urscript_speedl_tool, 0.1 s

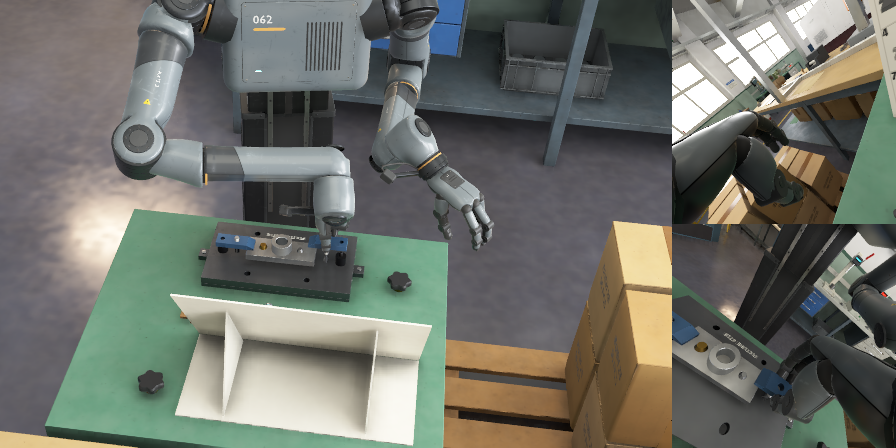R 45 1264 1366, 0 100 0, 11 0 99, 23, tips 17 26 123, 25 66 124, 6 66 124, -13 42 57. L 309 1218 1336, 25 94 -22, -70 33 63, 58, tips 16 -9 124, 27 -84 125, 6 -84 124, -13 -41 67. Base. Camera 1350, 3 67 74, 100 -5 0

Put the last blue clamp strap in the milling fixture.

speedl(in_tool([0.007, -0.003, 0.009, 0.00, 0.00, 0.00]), a=5) # right
rq_move(233) # right
set_thumb([0.000, 0.000, 0.000]) # right
set_index([0.000, 0.000, 0.000]) # right
set_middle([0.000, 0.000, 0.000]) # right
set_ring([0.000, 0.000, 0.000]) # right
speedl(in_tool([0.000, 0.000, 0.000, 0.00, 0.00, 0.00]), a=5) # left
rq_move(100) # left
set_thumb([0.000, 0.000, 0.000]) # left
set_index([0.000, 0.000, 0.000]) # left
set_middle([0.000, 0.000, 0.000]) # left
set_ring([0.000, 0.000, 0.000]) # left
set_base([0.000, 0.000, 0.00])
